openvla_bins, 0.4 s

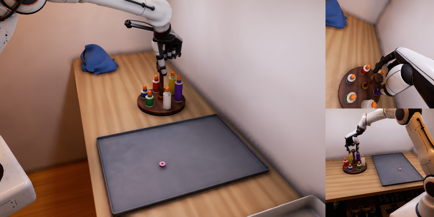R -5 -171 1088, -1 85 52, 25 -51 83, 14, tips 2 42 176, 40 90 178, 10 63 99, -14 59 88, -31 58 79. Base. Camera 603, 1 -85 -53

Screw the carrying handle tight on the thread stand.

128 128 128 128 128 128 1 136 136 128 122 120 126 128 128 128 128 128 128 128 128 128 128 128 128
